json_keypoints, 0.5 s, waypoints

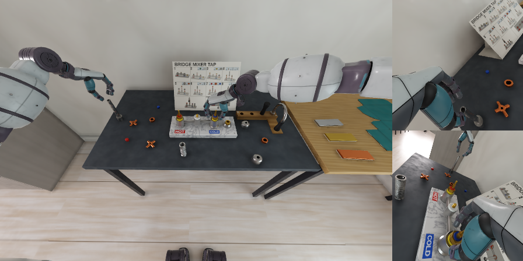R 722 -95 892, 0 -1 -100, 43 90 -1, 45, tips 21 25 153, 34 90 155, 9 91 154. L 784 503 976, 0 0 -100, -93 36 0, 34, tips 21 -31 153, 34 -85 155, 9 -85 154. Base. Head 1 52. Camera 203 1 1409, 62 1 -78, 2 -100 0
{"right": {"points": [721.5, -93.5, 1012.3, 707.9, -123.9, 892.5, 735.5, -65.4, 892.0], "thumb": [21.1, 25.4, 153.1], "index": [33.8, 90.5, 154.8], "middle": [8.8, 90.7, 154.2]}, "left": {"points": [784.4, 502.3, 1095.8, 759.2, 512.3, 975.8, 809.6, 492.8, 975.8], "thumb": [21.4, -30.9, 153.1], "index": [33.6, -85.3, 154.5], "middle": [8.7, -85.3, 154.2]}, "base": [0.0, 0.0, 0.000], "head": [0.017, 0.901]}

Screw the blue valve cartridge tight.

{"right": {"points": [721.8, -94.2, 1011.6, 729.3, -126.8, 891.9, 714.5, -63.6, 891.3], "thumb": [21.2, 25.2, 153.1], "index": [33.8, 90.3, 154.8], "middle": [8.8, 91.3, 154.2]}, "left": {"points": [784.3, 502.3, 1095.0, 758.9, 512.4, 975.1, 809.5, 492.8, 975.0], "thumb": [21.7, -31.2, 153.2], "index": [33.4, -84.7, 154.5], "middle": [8.7, -84.7, 154.4]}, "base": [0.1, -0.1, 0.000]}
